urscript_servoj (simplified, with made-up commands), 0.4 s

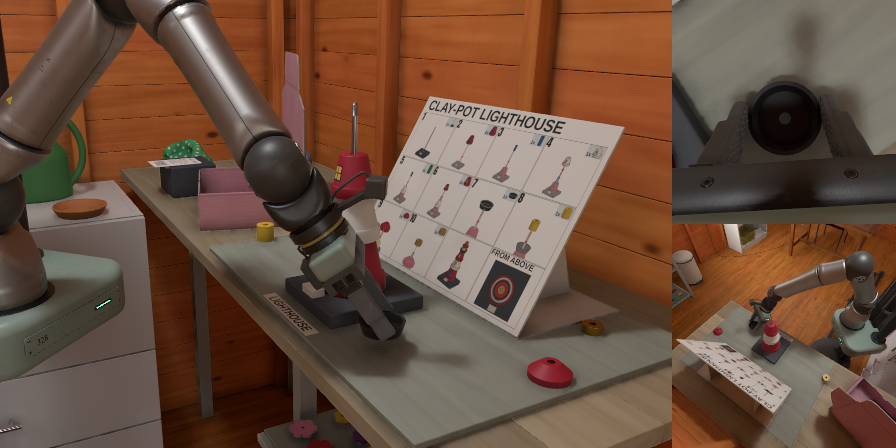R joints -26 34 -39 107 76 31 -82, 656 4 51, 55 16 -82, 28 -96 0, 57. Torso joints 448. Base. Camera 838 -708 392, -31 91 -29, 95 33 1
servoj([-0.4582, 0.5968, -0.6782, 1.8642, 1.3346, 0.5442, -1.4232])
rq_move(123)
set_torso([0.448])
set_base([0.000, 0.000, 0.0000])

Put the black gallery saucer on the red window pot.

servoj([-0.6556, 0.4507, -0.8855, 1.8449, 1.0390, 0.6339, -1.1113])
rq_move(146)
set_torso([0.449])
set_base([0.000, 0.000, -0.0001])
